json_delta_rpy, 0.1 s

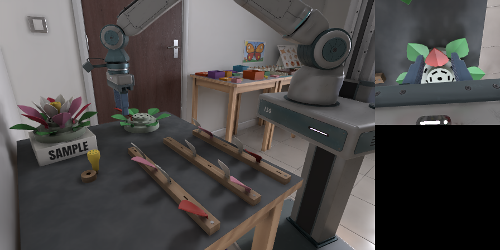R 648 -225 858, -1 -1 -100, 24 -97 1, 47. Base. Camera 700 497 1080, -35 -86 -37, -93 36 2

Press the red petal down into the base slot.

{"arm": {"position": {"x": 0.0, "y": 0.5, "z": 6.7}}}
